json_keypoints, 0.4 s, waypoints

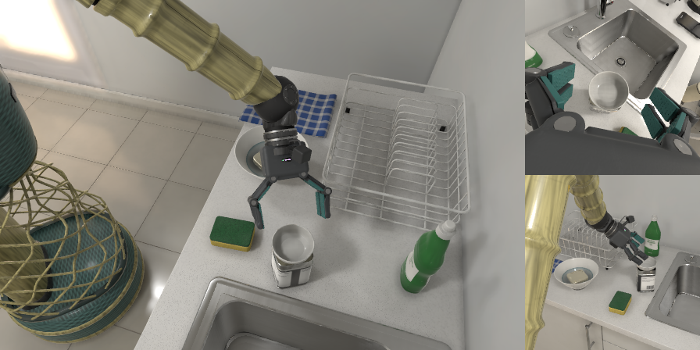R 647 -727 179, -22 -71 -67, -95 30 0, 112. Camera 427 -1031 782, 29 56 -78, 88 -47 -1
{"arm": {"points": [673.7, -641.6, 258.9, 709.8, -746.5, 178.6, 583.7, -707.2, 179.1]}}

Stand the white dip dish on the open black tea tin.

{"arm": {"points": [687.3, -597.7, 306.7, 723.2, -702.8, 226.6, 597.4, -663.0, 226.7]}}
